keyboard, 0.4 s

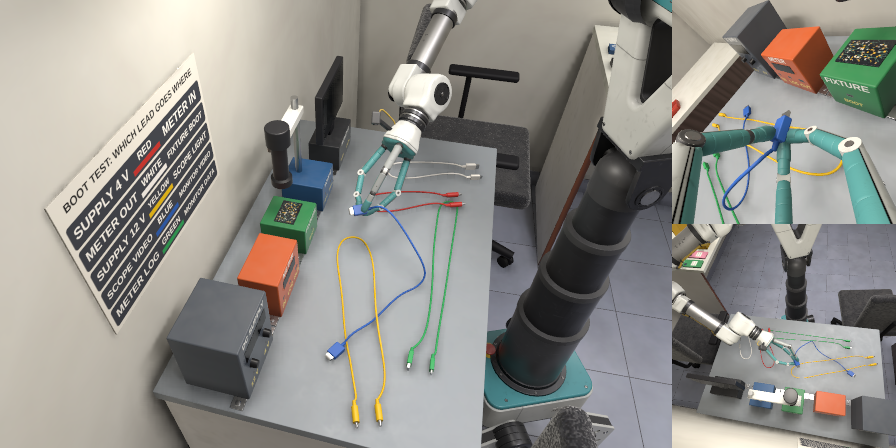R 59 725 752, -49 50 -72, -2 81 58, 3, tips 0 -16 198, 4 1 200, -3 1 200. Base. Camera 1635, 0 71 70, 100 0 0

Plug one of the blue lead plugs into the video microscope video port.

> d5 f11 w62 k9 e11 l2 z47
